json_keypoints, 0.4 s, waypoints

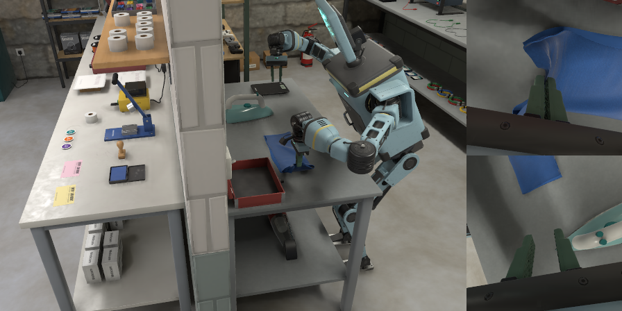R 390 -327 229, 9 49 -86, 98 -18 0, 28. L 431 222 59, 0 0 -100, 0 -100 0, 3. Base. Camera 956 1685 1074, -13 -83 -53, -98 17 -2
{"right": {"points": [379.0, -386.7, 332.4, 366.2, -323.0, 228.6, 413.9, -331.9, 228.6]}, "left": {"points": [431.1, 222.3, 178.9, 430.5, 210.2, 58.9, 430.5, 233.6, 58.9]}, "base": [0.0, 0.0, 0.000]}

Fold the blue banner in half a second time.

{"right": {"points": [379.0, -386.8, 332.3, 366.3, -323.1, 228.5, 413.9, -332.0, 228.5]}, "left": {"points": [430.9, 178.1, 208.3, 430.4, 169.1, 88.3, 430.4, 189.1, 88.4]}}
